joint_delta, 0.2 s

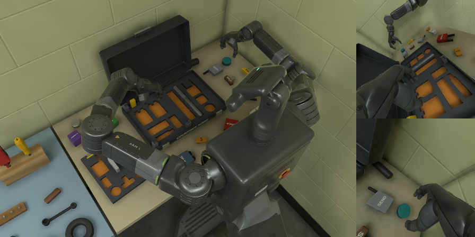R joints 45 49 -30 70 54 -62 3, 587 -454 90, 0 0 -100, 100 0 0, 68, tips 15 5 124, 24 88 126, 6 88 125, -10 40 66, -21 39 60. L joints 96 30 -108 79 129 -52 -57, 505 60 149, 0 1 -100, 0 100 1, 44, tips 15 -17 125, 24 -76 125, 6 -76 125, -10 -40 66, -22 -40 59. Torso joints 354. Base. Camera -266 476 1268, 46 -33 -82, -58 -81 0

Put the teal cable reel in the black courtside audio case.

R477484497473491543488501t500500500i500499500m501500500r500500500l500500500 L500500500500500500500499t500500500i500500500r500500500l500500499 B500500500
